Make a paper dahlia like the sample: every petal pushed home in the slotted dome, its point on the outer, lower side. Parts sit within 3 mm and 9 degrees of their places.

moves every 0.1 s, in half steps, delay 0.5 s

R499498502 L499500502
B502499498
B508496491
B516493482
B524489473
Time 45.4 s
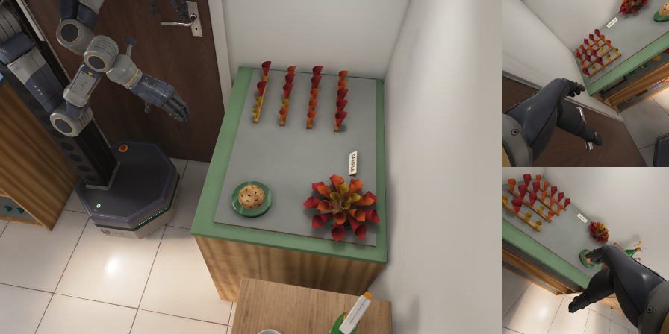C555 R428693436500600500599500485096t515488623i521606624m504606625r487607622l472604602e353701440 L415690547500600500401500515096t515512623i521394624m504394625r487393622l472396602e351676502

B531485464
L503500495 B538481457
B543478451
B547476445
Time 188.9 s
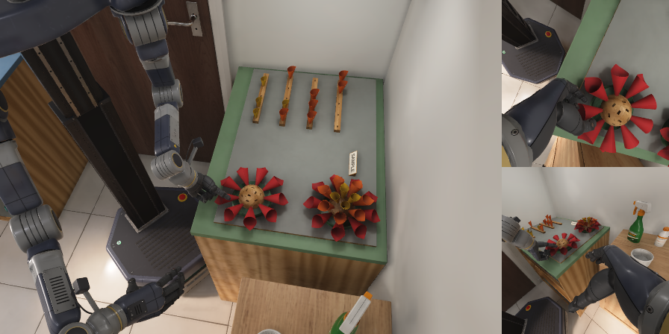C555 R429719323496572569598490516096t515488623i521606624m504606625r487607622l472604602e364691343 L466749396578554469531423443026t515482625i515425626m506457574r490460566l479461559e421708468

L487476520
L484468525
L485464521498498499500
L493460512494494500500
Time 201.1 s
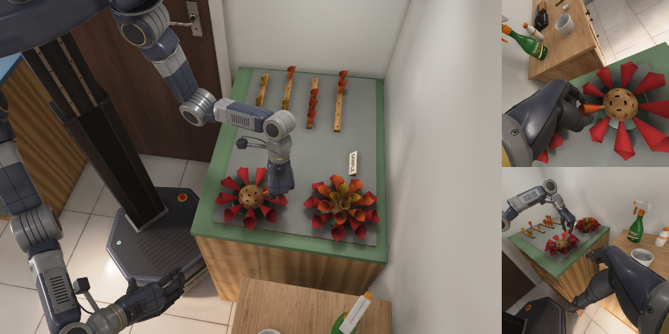C555 R429719323496572569598490516096t515488623i521606624m504606625r487607622l472604602e363691344 L503739395493597524492475597006t515468624i515438625m506455562r490458556l478459551e448704450

L496502501
L494504502
L492504502
L492504502
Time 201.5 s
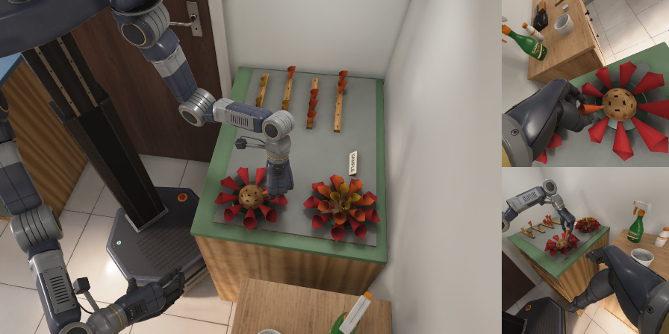C555 R429719323496572569598490516096t515488623i521606624m504606625r487607622l472604602e363691344 L503739395493597524492475597006t515468624i515438625m506455562r490458556l478459551e447705450

L490506503
L490506503
L495504503
L497502503
L496502501499500502500
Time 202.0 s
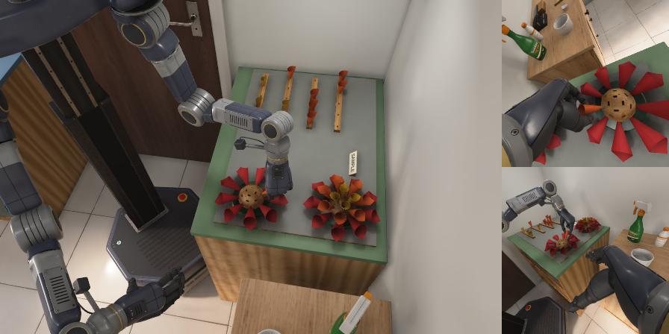C555 R429719323496572569598490516096t515488623i521606624m504606625r487607622l472604602e363691344 L502740395493597524492475597006t515468624i515438625m506455562r490458556l478459551e446705451

L498500501
L499500502500500500500
hold
Lt501495499i501506498r500499500
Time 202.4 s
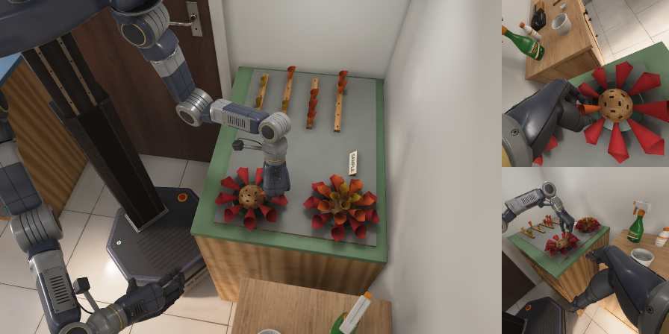C555 R429719323496572569598490516096t515488623i521606624m504606625r487607622l472604602e363691344 L501741395493597524492475597006t515468624i515438625m506455562r490458556l478459551e445705451

Lt500498500i500502500r500499500
Lt500501500i500499500r500501500
Lt500502500i500498500r500501500
Lt500503500i500497500
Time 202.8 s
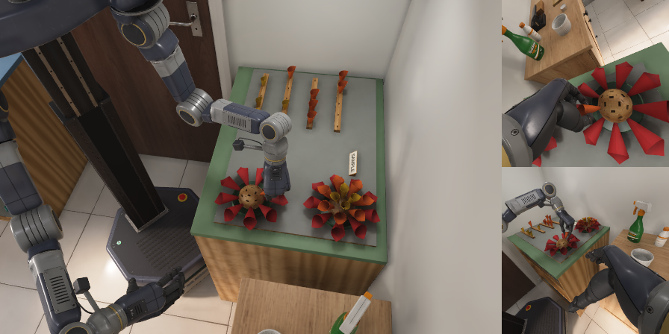C555 R429719323496572569598490516096t515488623i521606624m504606625r487607622l472604602e363691344 L501742395492597524492476597006t515468623i515438625m506455562r490458556l478459551e445705451

Lt500504500i500496500
Lt501507500i500492500m500501505r500500503l500500503
Lt501507500m500501506r500501504l500501503
Li500495500m500500506r500501507l501502506
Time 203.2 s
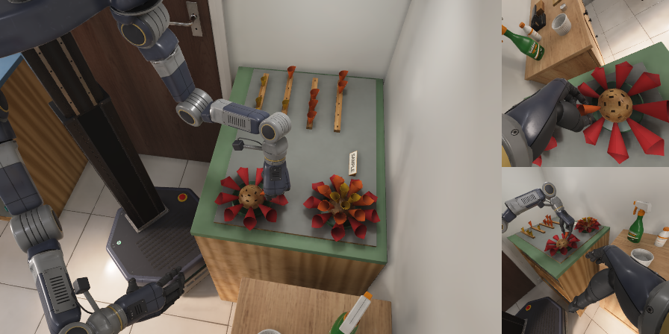C555 R429719323496572569598490516096t515488623i521606624m504606625r487607622l472604602e363691344 L501741395493597524492476597008t514469624i515438625m506455562r490457556l478459551e445705451

Lm500500506l500501503
L498496501m500500506r500501504l500500503
L498484499r500500502l500500502
L499472496r500500502
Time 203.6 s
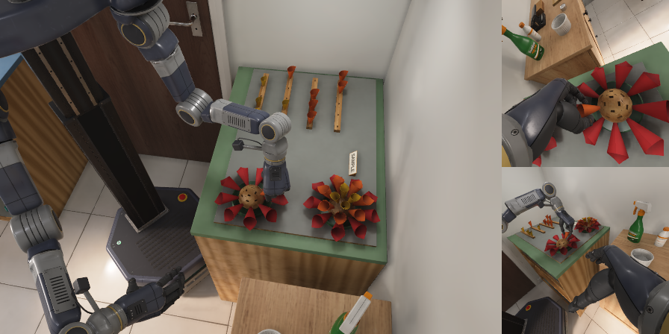C555 R429719323496572569598490516096t515488623i521606624m504606625r487607622l472604602e363691344 L500742395493597524492475597015t514474624i515433625m506456563r490458557l478459552e445706451

L498464494
L501462498l500500501
L505470511499496498500
L510476529497492497500
